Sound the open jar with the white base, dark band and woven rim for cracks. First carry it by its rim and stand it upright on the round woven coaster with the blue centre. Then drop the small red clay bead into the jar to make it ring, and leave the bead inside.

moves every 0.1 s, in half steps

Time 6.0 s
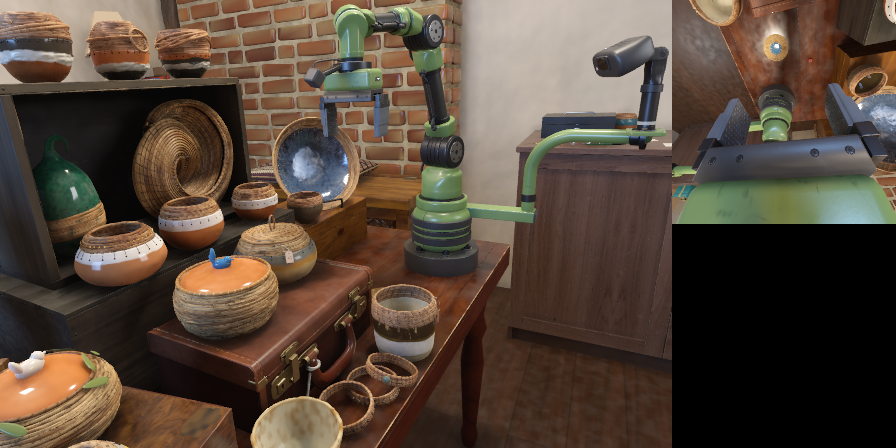C517 R508521459500600500414500551094

R500500500500500500493
R505510490500502500500
R512524473500504500477
R523548450500508500500
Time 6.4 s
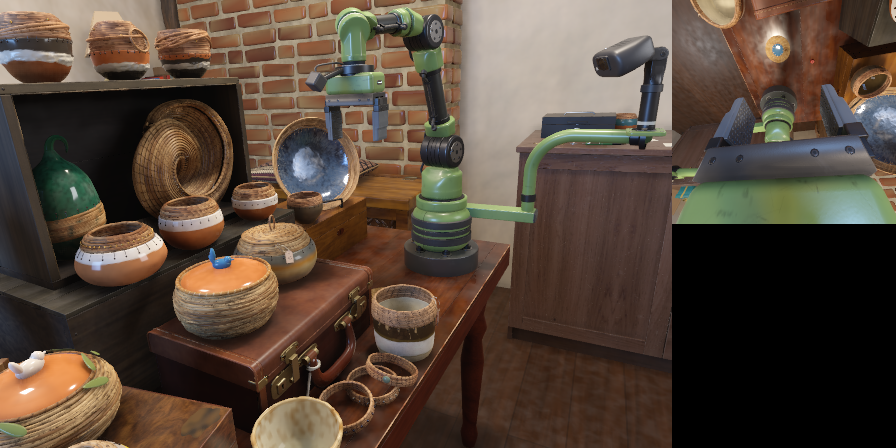C517 R509524457500600500414500552072

R532568428500512500470
R539582413500514500500
R542588407500516500486
R544592405498518500500
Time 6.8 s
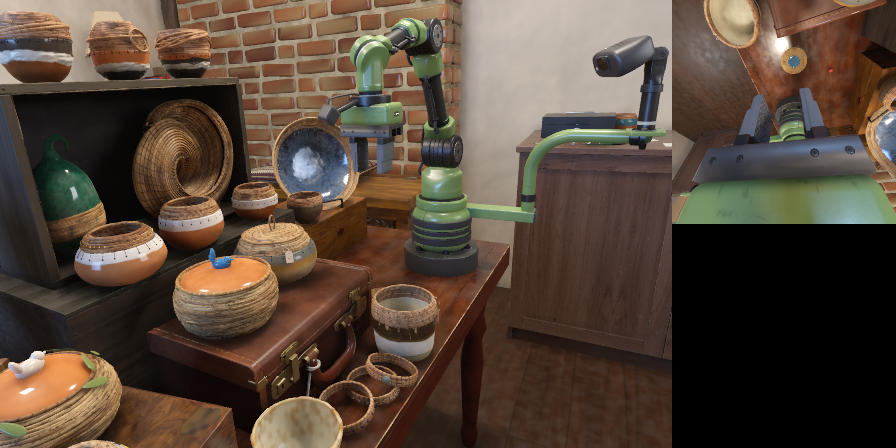C517 R516537443500600501419499559038

R542594405498520500500
R542594405498522500500
R542594405498522500500
R542596407498520500500
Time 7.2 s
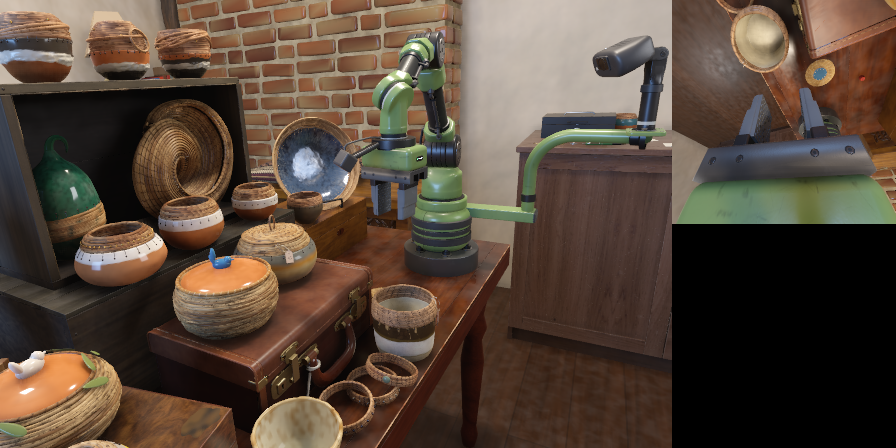C517 R522551429500600501426499567038

R540598409498518500500
R539602413498518500500
R537606418498516498500
R530598432498514498500
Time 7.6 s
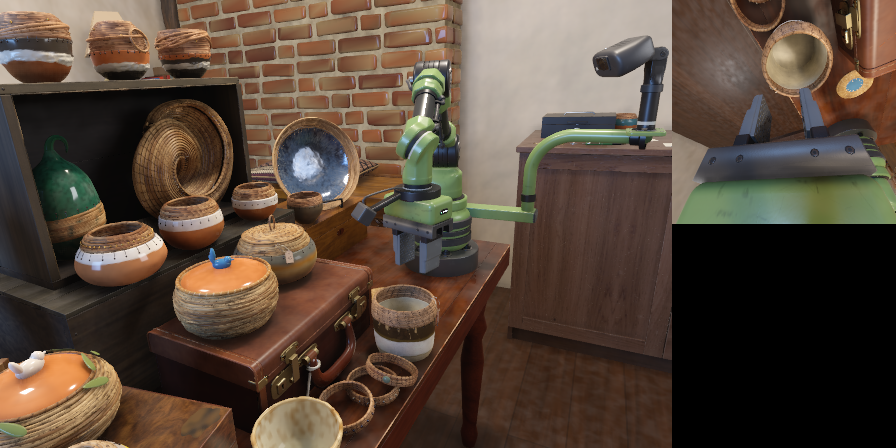C517 R529571412500600501434499575038

R521584451
R512558471
hold
hold
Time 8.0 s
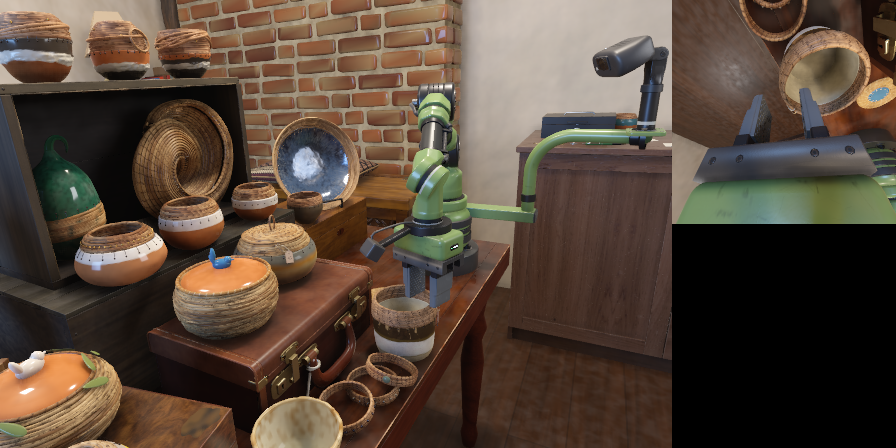C517 R531580407500600500436500577038

hold
R500504500
R498514500
R500530500
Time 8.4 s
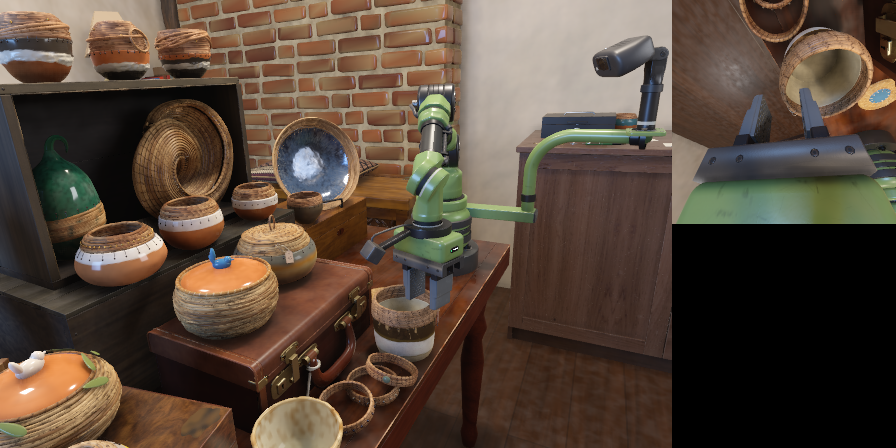C517 R531581407500600500436500577038

R500550500
R500564498
R500562498
R500550498
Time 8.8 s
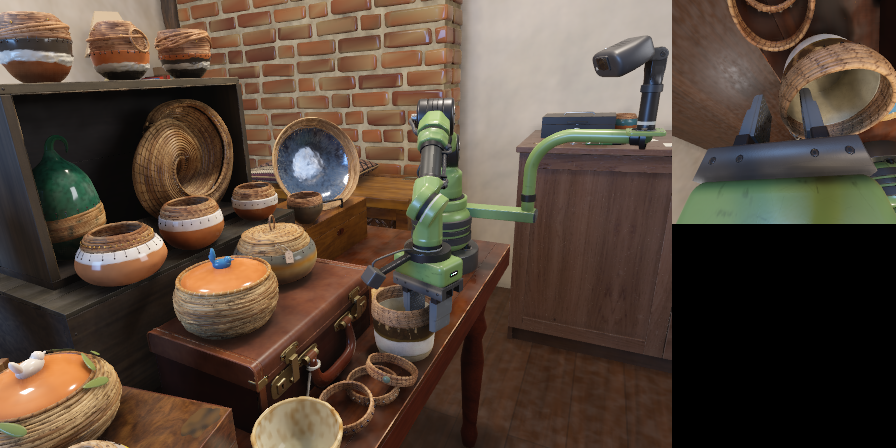C517 R531591407500600500436500577038

R500530500
hold
hold
R500500500500500500462
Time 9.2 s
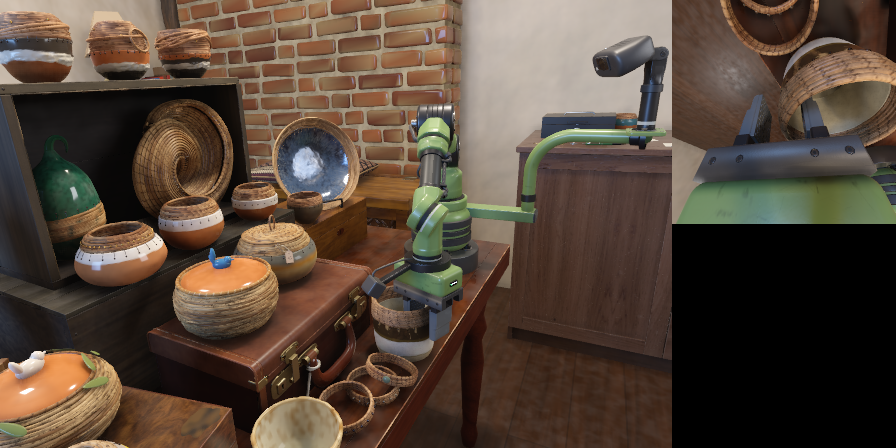C517 R531594407500600500436500577038

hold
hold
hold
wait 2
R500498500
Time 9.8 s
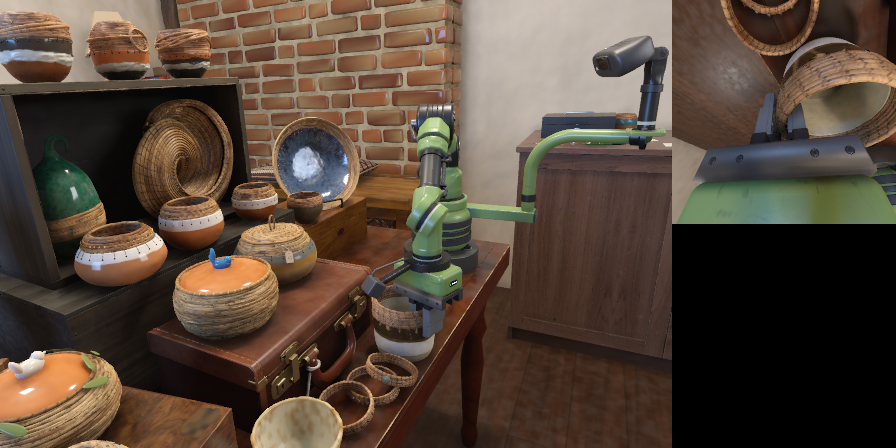C517 R531594407500600500436501577012

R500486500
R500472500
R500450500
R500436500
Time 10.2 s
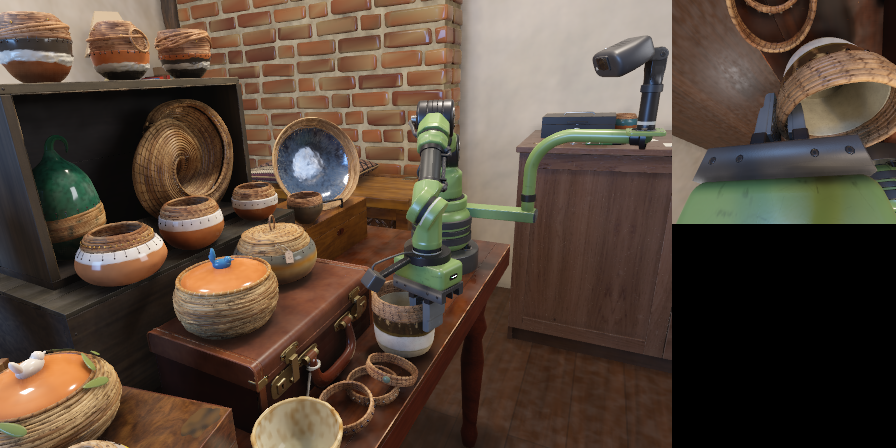C517 R531590407501600500436501577013

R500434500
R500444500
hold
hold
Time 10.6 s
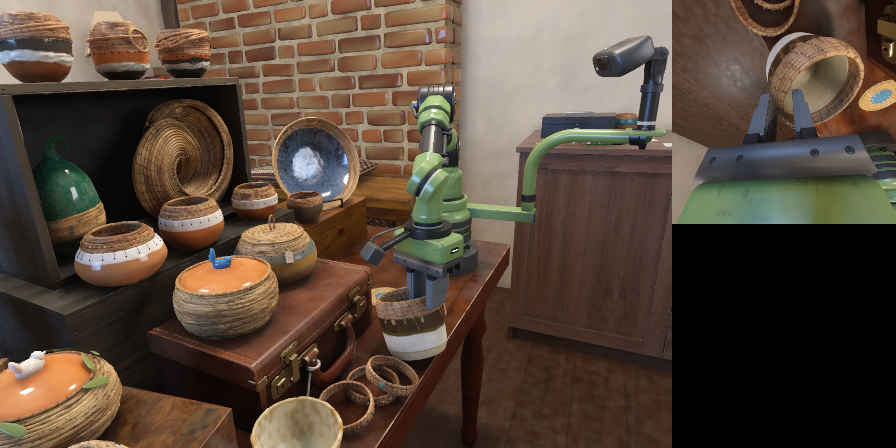C517 R531581407500600500436501577023

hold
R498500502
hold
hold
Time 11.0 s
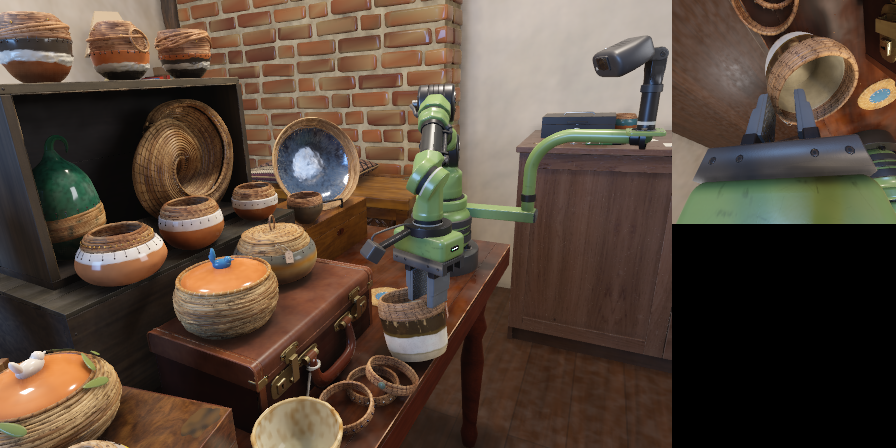C517 R531580407500600500436500577027

hold
hold
R504504496500500502517
R505510490
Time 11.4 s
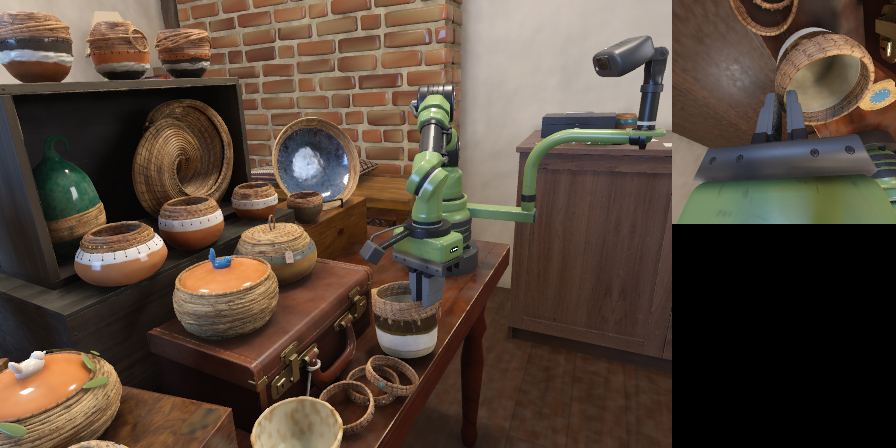C517 R531581407500600500436500577020

R509518485
R511526483
R513530483
R513534481500500498506
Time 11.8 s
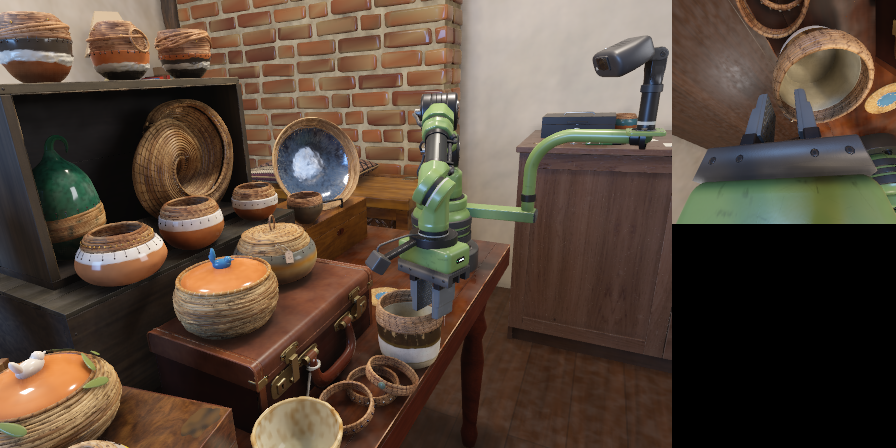C517 R533584404499600500436500577027

R513536481
R513538483500500500505
R511538485
R507536488
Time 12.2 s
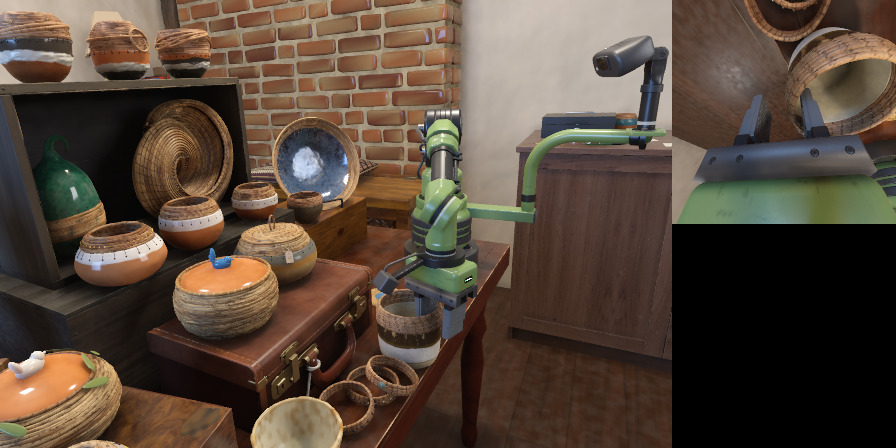C517 R535591401500600500436500577038

R506526494
hold
hold
hold
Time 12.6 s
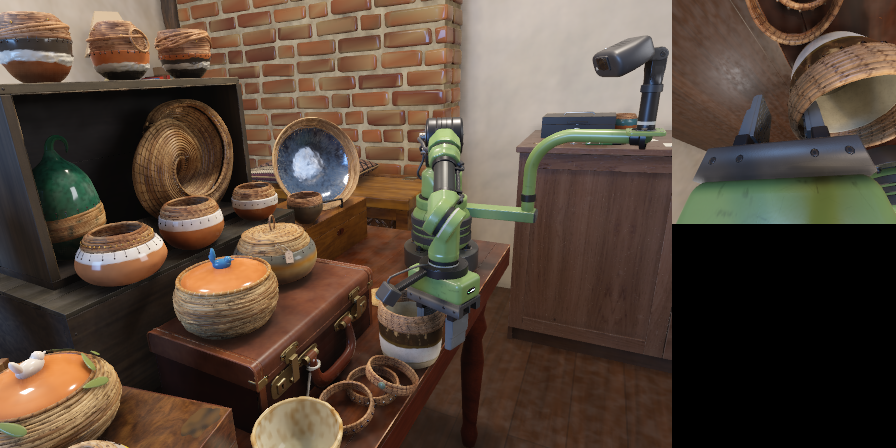C517 R536594401500600500436500577038

hold
R500500498
R498500500
R490500505
R483500509
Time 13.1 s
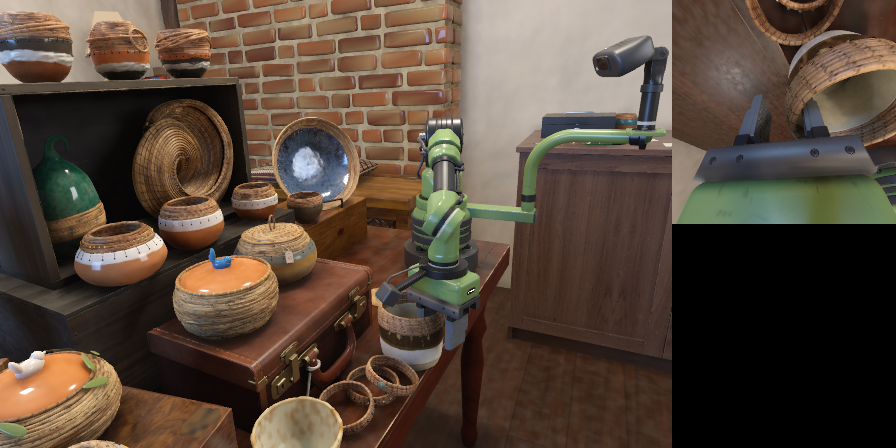C517 R535594401500600500436500577038

hold
R490500505
hold
R498500502500500500462
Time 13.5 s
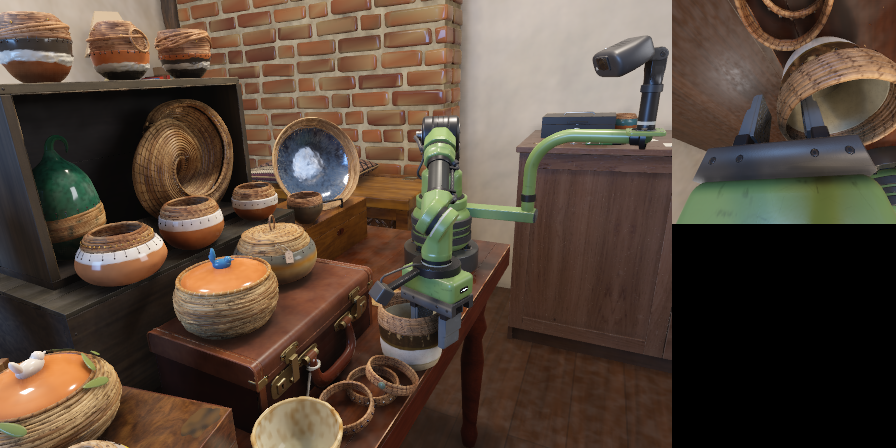C517 R533594402500600500436500577038

hold
hold
hold
R500498500
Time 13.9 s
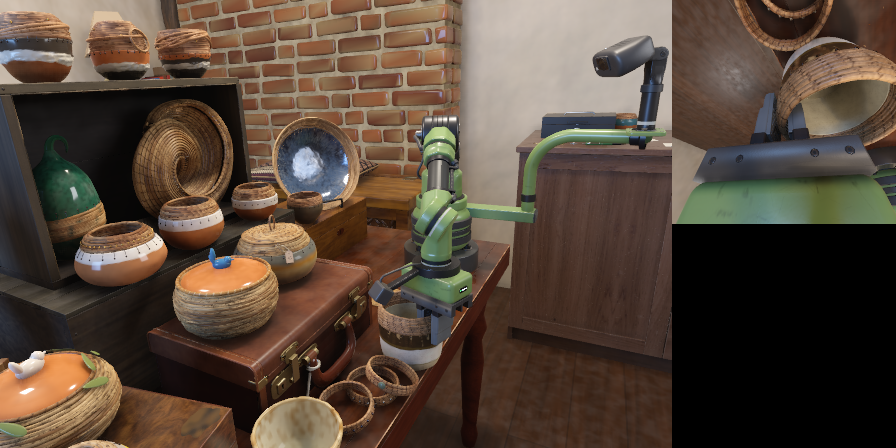C517 R533594402500600500436500577012

R500486500
R500472500
R500450500
R500434500
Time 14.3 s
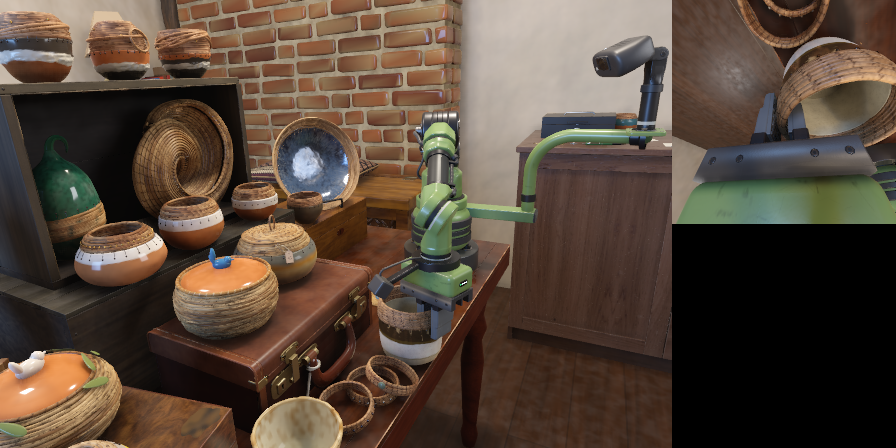C517 R533590402500600500436500577012

R500432500
R500444500
R500466500
hold
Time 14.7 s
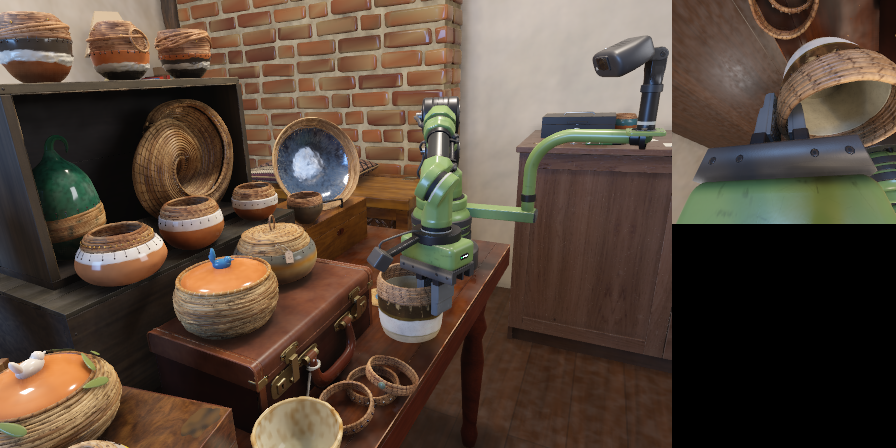C517 R533581402500600500436500577012

hold
hold
R511498517
R522498539
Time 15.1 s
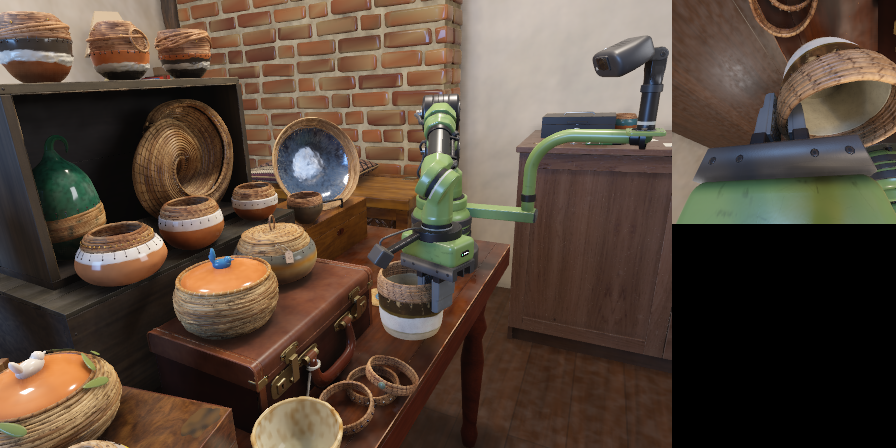C517 R534580402500600499436500577012

R531498572
R530498598
R517500619
R504502628
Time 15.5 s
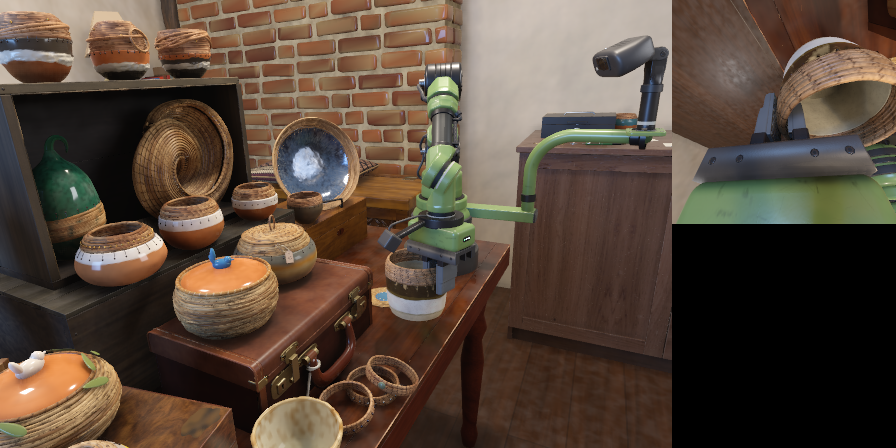C517 R538581419500600499436501577012

R486508631
R474512630
R462520627
R455528621
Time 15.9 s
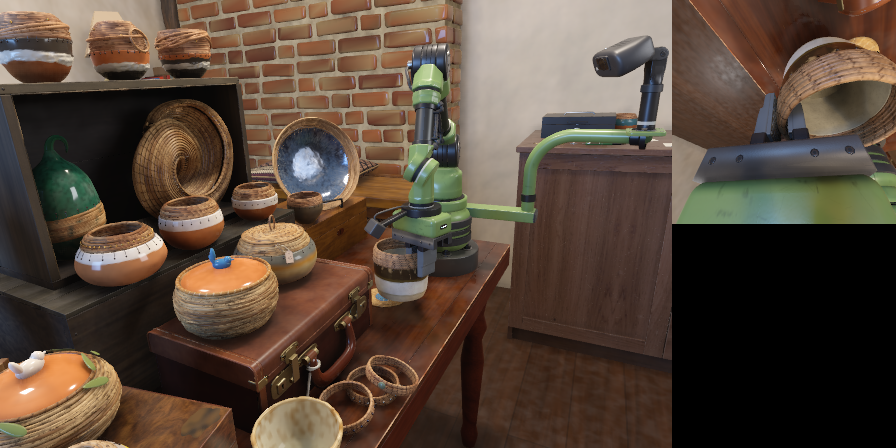C517 R534583441500600499436501577012

R458540599
R465548574
R477546546
R487536523
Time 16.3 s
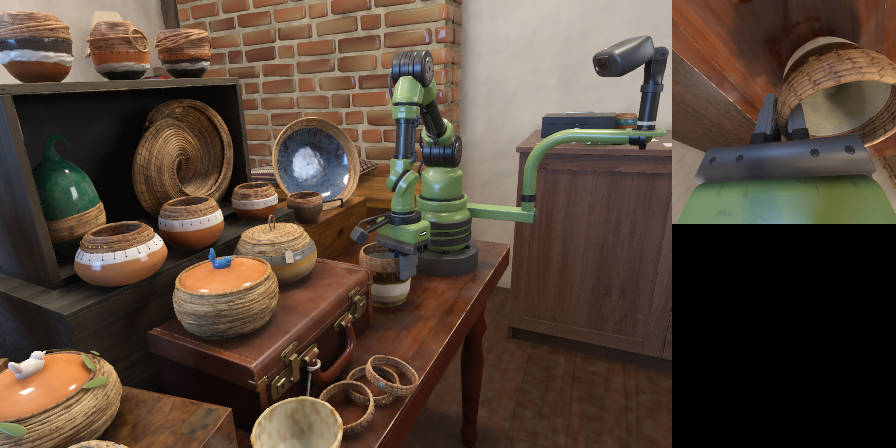C517 R529591453500600499436501577012

hold
R498508502
hold
hold
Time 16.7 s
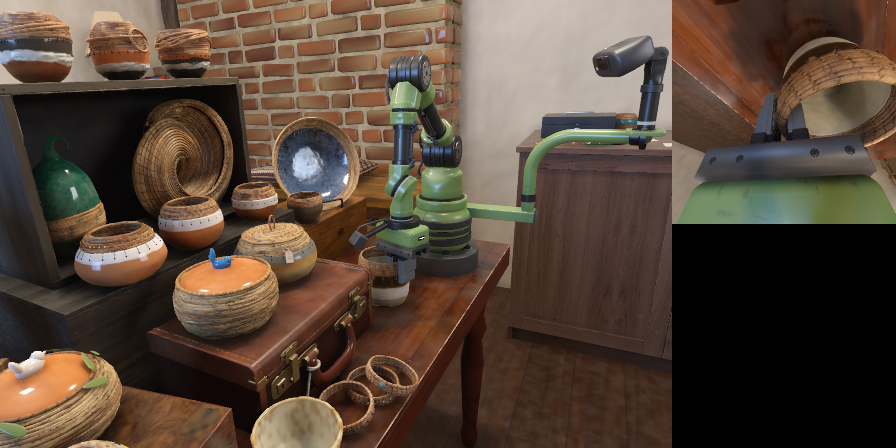C517 R528593453500600500436500577012

R500502500500500500526
hold
hold
hold
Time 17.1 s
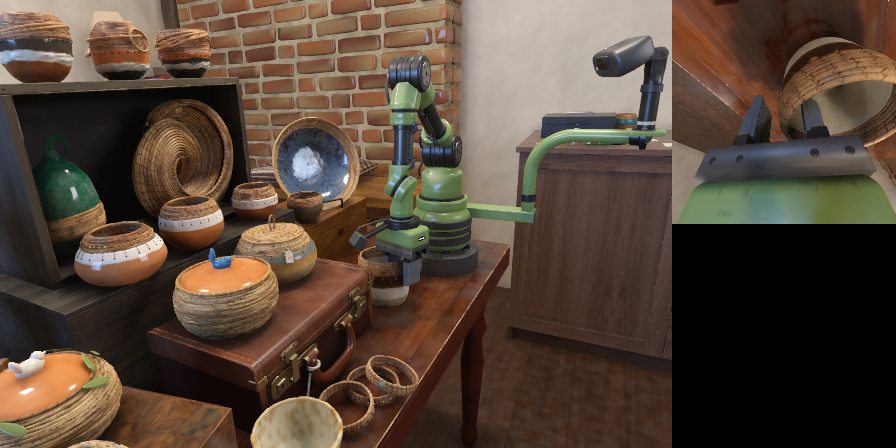C517 R528593453500600499436500577038

R500498500
R500480500
R498458500
R496432502
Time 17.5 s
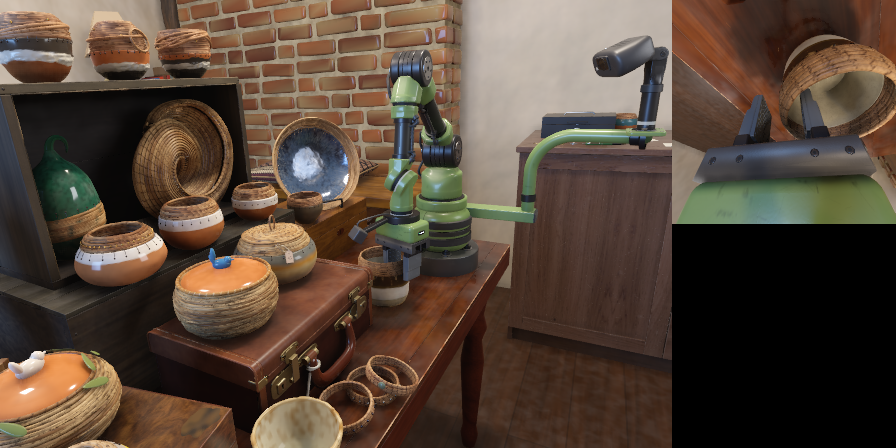C517 R528589453500600500436500577038

R490420505
R465426522
R439442542502498500500
R418464567502494500500
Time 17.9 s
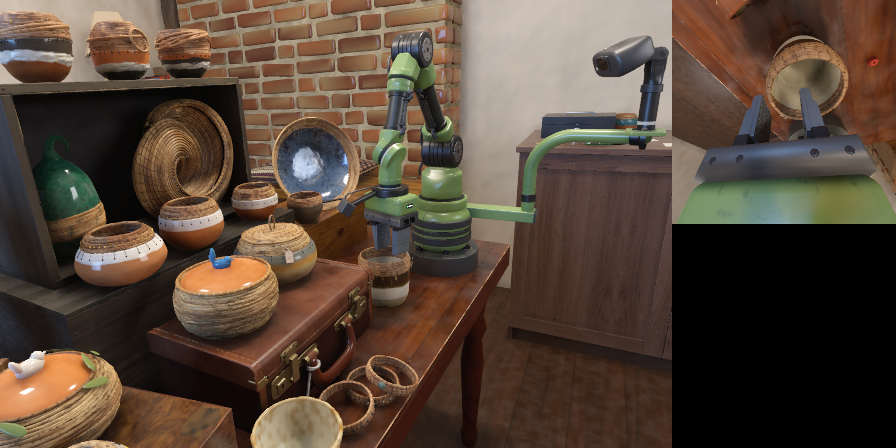C517 R522577457500600500435500576038

R411482584500492500500
R416500597500492500500
R425516607500492502500
R441538610502492502500
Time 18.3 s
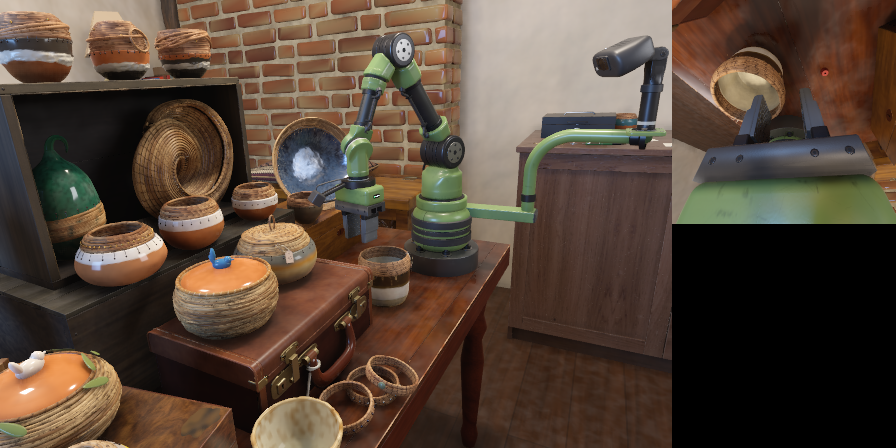C517 R508577473500600499432501573038

R453560607502492502500
R470584592502492500500
R482600571
R493596547
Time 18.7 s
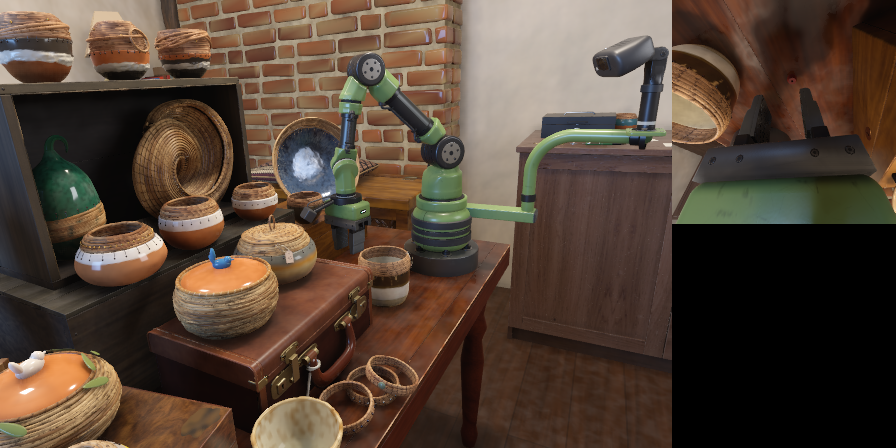C517 R503591488501600500429501571038

R498582526500498502500
R499552512
hold
R500508500500500500500
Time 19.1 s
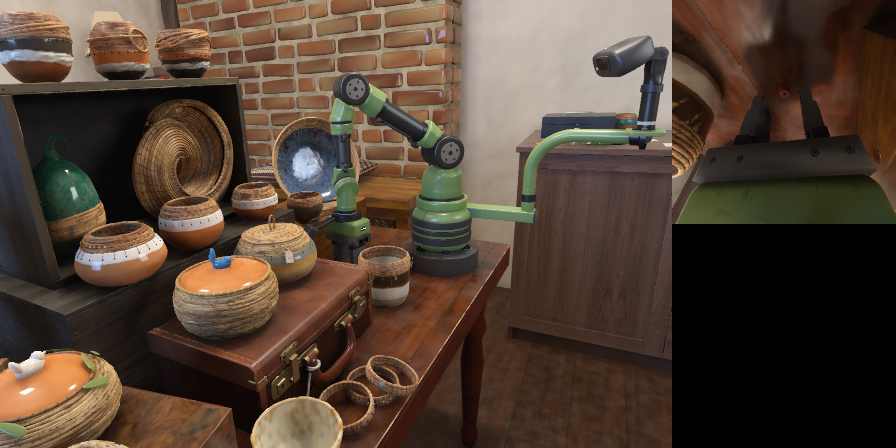C517 R503599490500600500429500570038

R500502500
hold
hold
R500516500
R500530498
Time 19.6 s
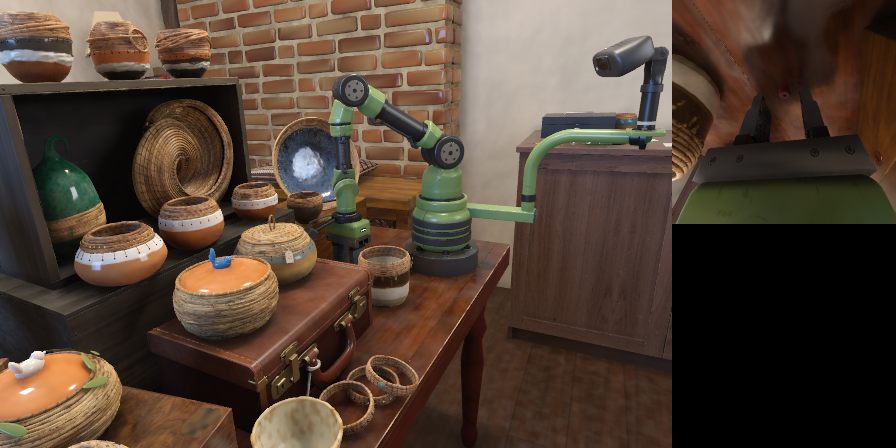C517 R503601490500600500429500570038

R500542498
R500540498
R500528500
R500514500
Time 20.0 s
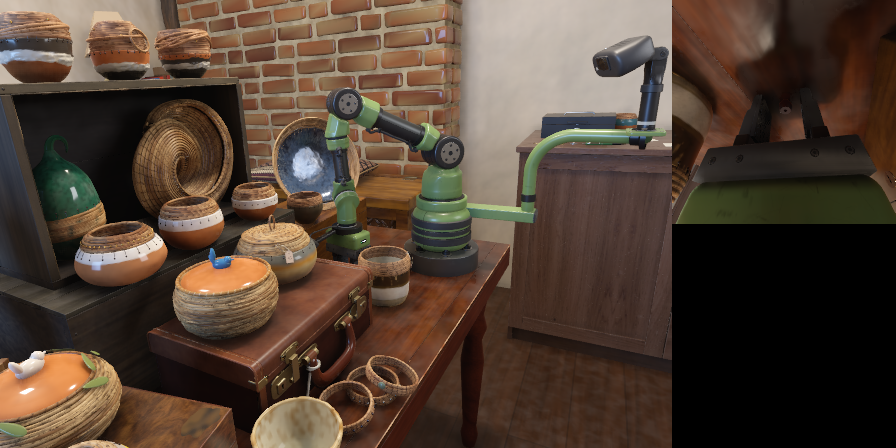C517 R503607490500600500429500570038

hold
R500502500500500500462
R500500500
hold
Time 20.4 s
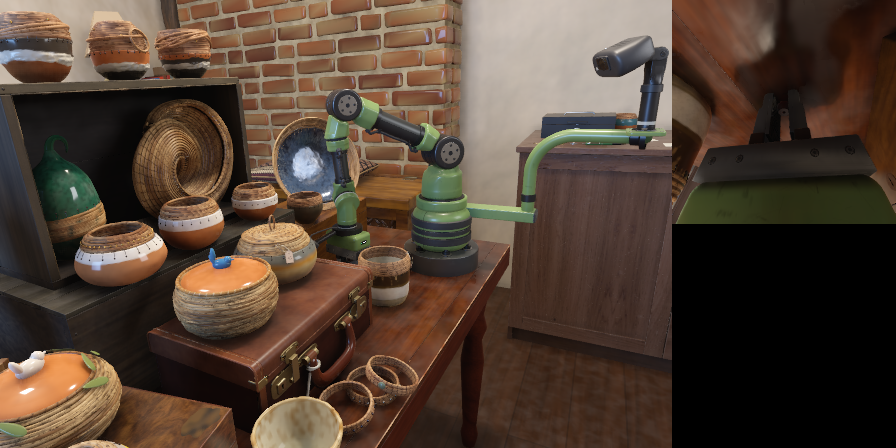C517 R503607490500600500429500570014

hold
R500498500
R500484500
R500468500
R500456500
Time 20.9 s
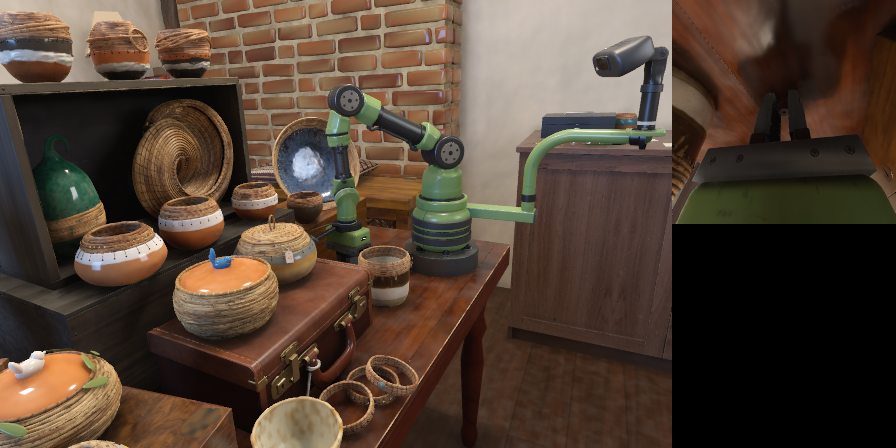C517 R503604490500600500429500570013

R500456500
R500468500
hold
hold
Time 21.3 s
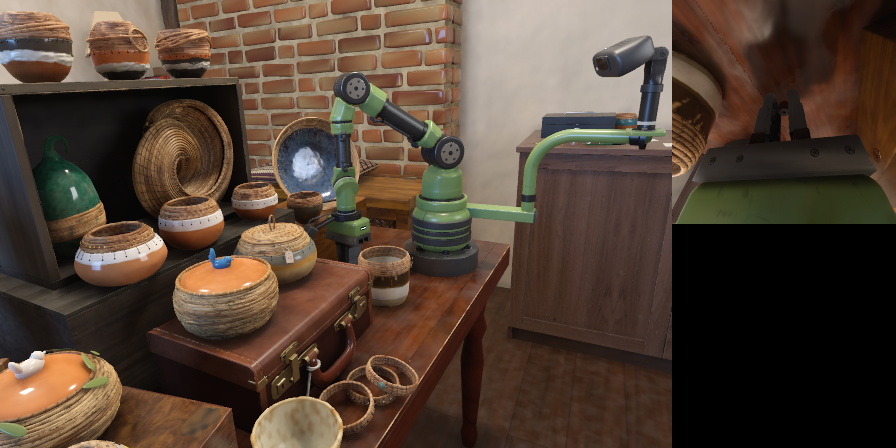C517 R503599490500600500429500570013

hold
hold
R502480498
R504456496
R509426485
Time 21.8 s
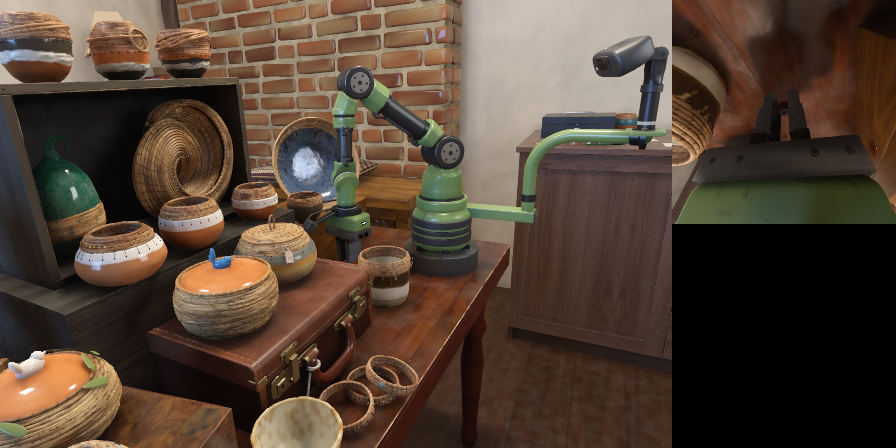C517 R503596490500600500429500570013

R518408473
R531404452
R544412433
R555434414
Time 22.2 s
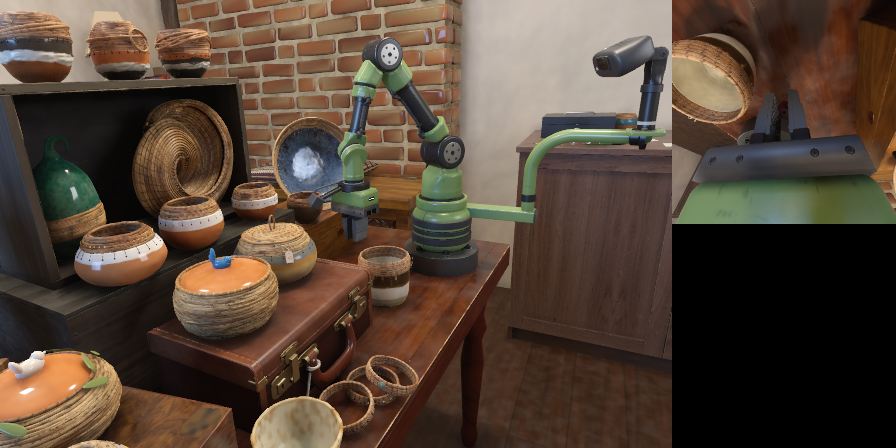C517 R508579481499600500429499570013

R562458404
R564490402
R560518408
R544540433
